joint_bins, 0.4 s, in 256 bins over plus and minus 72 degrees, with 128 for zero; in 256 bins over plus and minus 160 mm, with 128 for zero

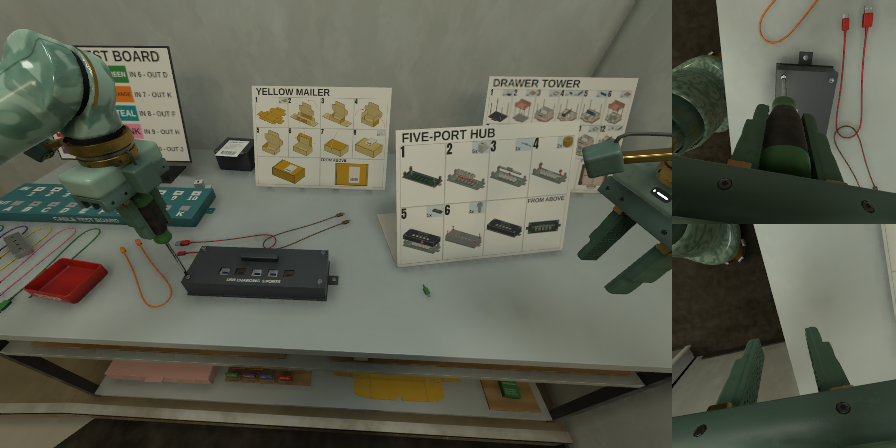R joints 125 71 -93 125 -117 129 -80, 377 -314 230, 0 -1 -100, 100 -1 0, 39. L joints 91 59 -61 108 149 -146 -173, 463 316 195, 1 1 -100, 99 -17 0, 29. Torso joints 285. Base. Camera 171 4 476, 74 4 -68, 5 -100 0

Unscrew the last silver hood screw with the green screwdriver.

128 128 128 128 128 128 128 91 133 130 119 128 121 139 162 44 128 128 128 128
